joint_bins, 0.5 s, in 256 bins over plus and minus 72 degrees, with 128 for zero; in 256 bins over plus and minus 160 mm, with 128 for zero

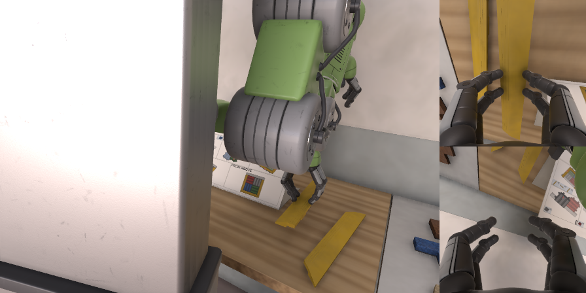R joints 15 -24 96 67 49 -132 -61, 537 -322 1121, 54 -14 -83, -3 98 -19, 54, tips 18 -35 147, 18 35 147, -18 35 146, -18 -35 147. L joints -51 26 42 29 45 -110 -23, 415 -274 862, -6 -18 -98, 33 93 -19, 31, tips 18 23 146, 18 -24 147, -18 -24 147, -18 26 147. Torso joints 709. Base. Camera -344 -194 1227, 93 21 -31, 24 -97 6

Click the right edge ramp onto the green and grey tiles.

128 128 128 128 128 128 128 109 128 128 128 128 128 128 128 128 128 128 128 128 128 86 159 151 138 110 119 34 128 128 128 128 128 128 128 128 128 128 128 128 128 128 128 128
